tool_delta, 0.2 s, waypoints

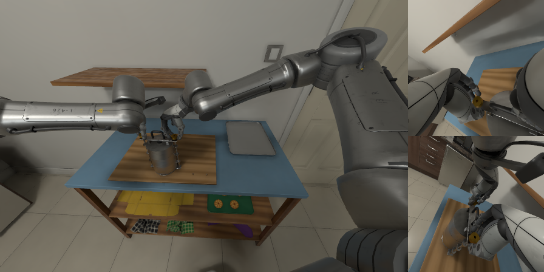R -120 341 437, 0 100 0, -91 0 42, 25, tips 15 30 134, 26 72 135, 7 70 135, -11 46 60. L -255 340 447, 0 100 0, 65 0 -76, 27, tips 15 -29 135, 26 -72 135, 6 -73 135, -11 -44 71. Base. Head -14 38. Camera 553, 0 62 79, 100 0 0

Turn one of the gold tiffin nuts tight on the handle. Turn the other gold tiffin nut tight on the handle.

R500501500500500501495t501504500i500497500m500500500r500497511 L500498501500500500478t501493500i500506500m500504500r500500500 B500500500 E501500
